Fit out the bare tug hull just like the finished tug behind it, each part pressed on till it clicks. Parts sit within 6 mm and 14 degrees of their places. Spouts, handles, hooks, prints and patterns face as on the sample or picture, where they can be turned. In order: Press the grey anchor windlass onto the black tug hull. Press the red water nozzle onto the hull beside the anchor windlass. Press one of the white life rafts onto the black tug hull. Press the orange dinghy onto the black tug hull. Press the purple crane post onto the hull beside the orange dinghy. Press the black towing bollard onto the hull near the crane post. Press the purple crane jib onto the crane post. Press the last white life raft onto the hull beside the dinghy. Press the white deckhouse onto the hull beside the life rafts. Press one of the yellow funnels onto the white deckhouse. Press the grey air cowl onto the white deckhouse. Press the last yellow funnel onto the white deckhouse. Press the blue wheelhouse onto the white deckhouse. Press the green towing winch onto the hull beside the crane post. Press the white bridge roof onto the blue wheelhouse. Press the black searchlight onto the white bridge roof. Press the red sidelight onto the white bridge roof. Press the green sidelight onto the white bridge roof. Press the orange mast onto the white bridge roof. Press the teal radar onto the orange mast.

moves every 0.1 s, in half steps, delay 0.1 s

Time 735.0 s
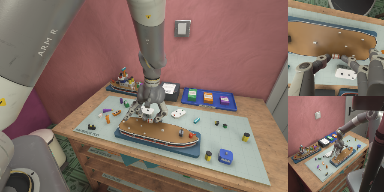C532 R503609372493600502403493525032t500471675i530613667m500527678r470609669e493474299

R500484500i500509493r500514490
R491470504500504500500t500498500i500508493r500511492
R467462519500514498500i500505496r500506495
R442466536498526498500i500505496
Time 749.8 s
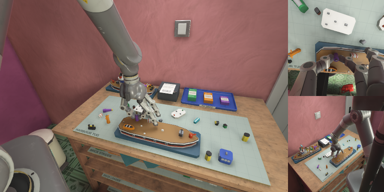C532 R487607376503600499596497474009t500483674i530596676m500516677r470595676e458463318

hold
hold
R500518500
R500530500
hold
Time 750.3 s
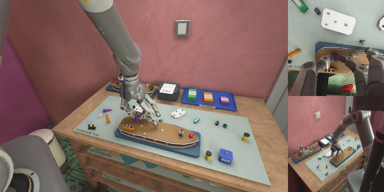C532 R487608376504600499596496474009t500484674i530596676m500516677r470595676e458463319

R500526500
hold
hold
R502512500t500514494m500476490
R502500500t500499500m500499500
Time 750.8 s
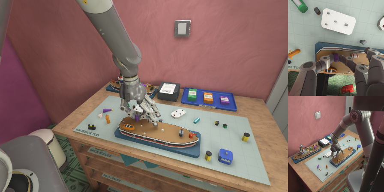C532 R487608376504600499596496474009t500484674i530596676m500516677r470595676e458463319

R500500500t500499500m500501500
Rt500498500m500502500
R500500500t500498500m500503500
Rt500494500i500508496m500506500r500509496
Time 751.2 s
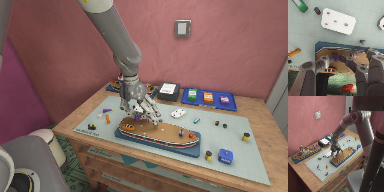C532 R487608376503600499596496474015t500480674i530596676m500519677r470595676e458463319

Rt500492501i500517490m500506501r500517491
Rt500494501i500517490r500521487
R500496500500496500500t500498501i500516489m500500501r500518487
R498484500500488500500t500500501i500513490m500499500
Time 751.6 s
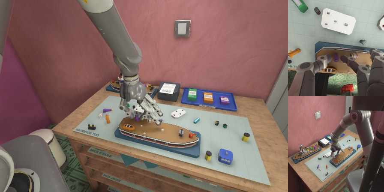C532 R487607376503600499597497474027t500474675i530612667m500524678r470613666e458463318

R492470500500478500500i500510492m500499500r500508493
R473452499500464500500
R455444499500454502500i500503497r500503497
R438452498500446502500
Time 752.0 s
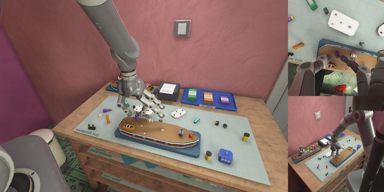C532 R483599376503600500600497496026t500474676i530623658m500524678r470623658e454458311

R428466498500440502500i500501499
R422478497498440502500
R420486497498440502500
R418496500498440502500
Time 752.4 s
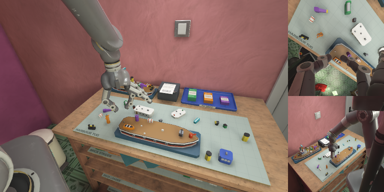C532 R467592376502600501592497540026t500474676i530625657m500524678r470624657e448455305

R418502498498440502500
R420508497498440502500
R422514499498440502500
R424524498498440502500
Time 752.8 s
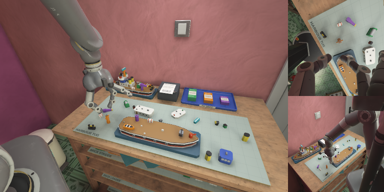C532 R449593375501600501563499577026t500474676i530625657m500524678r470624657e445454305

R428534498498442502500
R436546498500448502500e510518543
R451556499500458500500e514522552
R473560499500472500500e512526553
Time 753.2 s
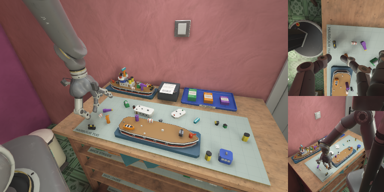C532 R434602375500600500526500597026t500474676i530625657m500524678r470624657e447458314

R490554500500484502500e508526543
R498534500e505516527
R500516500500498500500e502508512
hold
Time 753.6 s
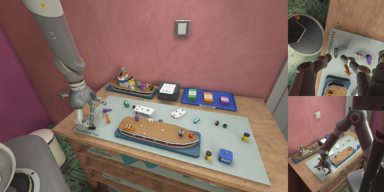C532 R432611376500600500515500599026t500474676i530625657m500524678r470624657e448462321

R500502500
hold
hold
R502514500t500501500m500498500
R502526498t500505500m500495500
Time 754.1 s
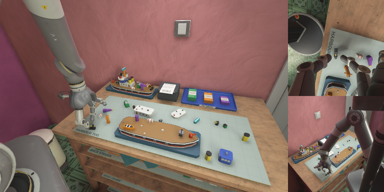C532 R432612376500600500514500599026t500474676i530625657m500524678r470624657e448463322

R500526498m500495500
R500518500t500505500m500495500
R502510500t500505500m500495500
R500504500t500505500m500495500
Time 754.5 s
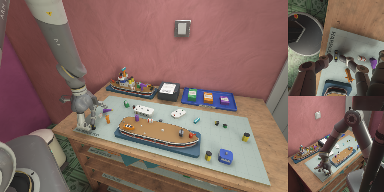C532 R432618375500600499514501599015t500479676i530625657m500518678r470624657e448465326

Rt500505500m500495500
R500500500t500505500m500495500
Rt500505500m500495500
Rt500505500m500495500
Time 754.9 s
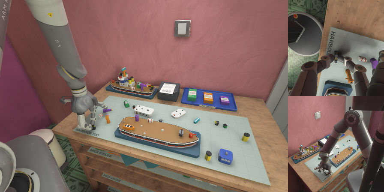C532 R432618375500600500514500599004t500485676i530625657m500512678r470624657e448465326

Rt500501500m500498499
Rt500503499i500497502m500493497r500498502
Rt500505497i500493506m500489495r500495504
Rt500507497i500492506m500488495r500492506
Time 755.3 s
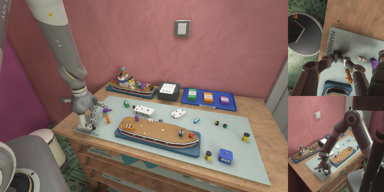C532 R432618375500600500514500599001t500486676i530622658m500511678r470623658e448465326

R500498500t500509496i500492506m500485493r500492506
R502488500500492500500t500518491i500492506m500472484r500493505
R506472499502480500500t500528484i500492505m500459472r500494505
R520456498502466500500t500528483i500492505m500458471r500493505
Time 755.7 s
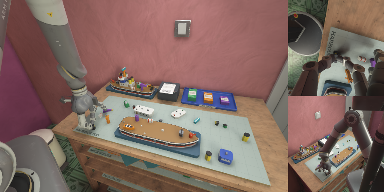C532 R432616375500600500510500600000t500487675i530613666m500509677r470614665e449463323

R534448497500454502500t500528484i500492505r500492505
R549452499500446502500i500493504r500492505
R557460499502440500500i500492504r500492505
R561468498500436500500i500493504r500492504
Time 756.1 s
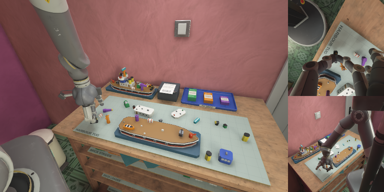C532 R440605375499600502473498596000t500488674i530603672m500509677r470605671e455459312

R565474498500434502500i500494503r500492504
R569478499500434502500i500495503r500493503
R569482499502436500500
R569490499502440500500
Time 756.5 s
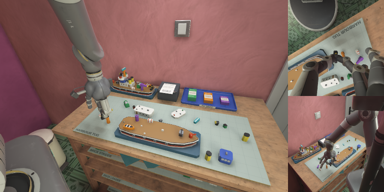C532 R455599374498600502430497571000t500488674i530596676m500509677r470596675e463459305

R569496499500444500500
R565510500500456500500
R555526499500468500500
R533530500500482500500
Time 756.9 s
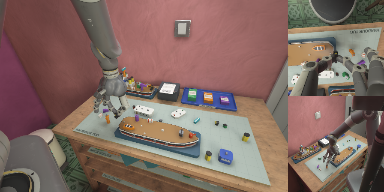C532 R469600374497600502408496540000t500488674i530595676m500509677r470595676e473462303

R510526500
R498516500
R498508498
R500504498
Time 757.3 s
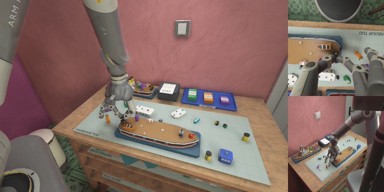C532 R472605374496600501406496535000t500488674i530595676m500509677r470595676e476464305

hold
hold
R500502500501500504500
R500504498503500507500
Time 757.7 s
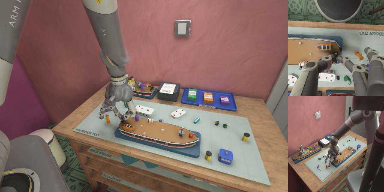C532 R472606374496600501407496535000t500488674i530595676m500509677r470595676e476465305

R500514498
R500520498
R500514500
R500506498
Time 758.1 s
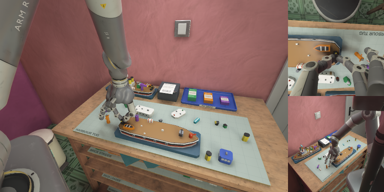C532 R472608374493600503407493535000t500488674i530595676m500509677r470595676e479466305

hold
hold
R500502498t500515493m500477488
R500498498t500501500m500499500
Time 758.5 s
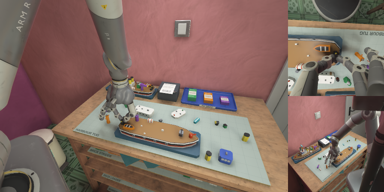C532 R472608374493600503407492535000t500488675i530595676m500509677r470595676e479466305

Rt500498500m500501500
Rt500497500m500502500
Rt500497499m500503499
Rt500493500i500509496m500508500r500509496
